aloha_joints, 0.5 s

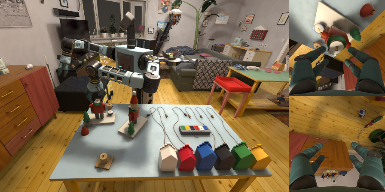R joints 110 66 -94 116 84 -89 -13, 494 -277 252, 36 -8 -93, 44 89 10, 67, tips 18 -42 131, 19 41 131, -19 41 131, -19 -41 131. L joints 82 44 -76 105 -82 87 51, 448 94 178, -6 -29 -96, 98 -19 0, 52, tips 18 34 131, 19 -34 131, -19 -29 130, -19 29 130. Torso joints 633. Base. Camera 782 788 607, -66 -57 -49, -67 74 5
[1.439, 0.764, -1.328, 1.839, -1.432, 1.514, 0.882, 0.47, 0.018, 0.034, 0.131, 0.019, -0.034, 0.131, -0.019, -0.029, 0.130, -0.019, 0.029, 0.130, 1.913, 1.149, -1.643, 2.028, 1.463, -1.546, -0.228, 0.60, 0.018, -0.042, 0.131, 0.019, 0.041, 0.131, -0.019, 0.041, 0.131, -0.019, -0.041, 0.131, 0.633, 0.000, 0.000, 0.000]

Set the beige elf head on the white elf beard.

[1.529, 0.993, -1.256, 1.882, -1.489, 1.578, 0.854, 0.47, 0.018, 0.034, 0.131, 0.019, -0.034, 0.131, -0.019, -0.033, 0.130, -0.019, 0.034, 0.131, 1.820, 0.899, -1.655, 2.160, 1.536, -1.533, 0.095, 0.60, 0.018, -0.042, 0.131, 0.019, 0.042, 0.131, -0.019, 0.041, 0.131, -0.019, -0.041, 0.131, 0.633, 0.000, 0.000, 0.000]
